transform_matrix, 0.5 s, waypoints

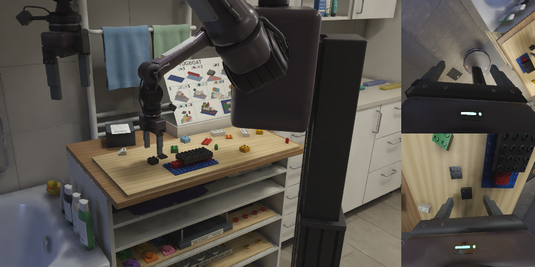R 468 -297 77, 0 0 -100, -80 60 0, 72. L 472 209 424, 0 0 -100, 0 -100 0, 110. Base. Camera 29 937 618, 19 -92 -35, -98 -21 1
right matrix: -0.604 -0.797 -0.002 0.468 -0.797 0.604 -0.001 -0.297 0.002 0.001 -1.000 0.077; gripper: 0.072
left matrix: 1.000 0.000 -0.002 0.472 0.000 -1.000 0.001 0.209 -0.002 -0.001 -1.000 0.424; gripper: 0.110
base: 0.000 0.000 0.000

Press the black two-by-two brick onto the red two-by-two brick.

right matrix: -0.604 -0.797 0.002 0.473 -0.797 0.604 -0.002 -0.298 0.001 -0.003 -1.000 0.067
left matrix: 1.000 0.000 -0.001 0.470 0.000 -1.000 0.001 0.208 -0.001 -0.001 -1.000 0.424
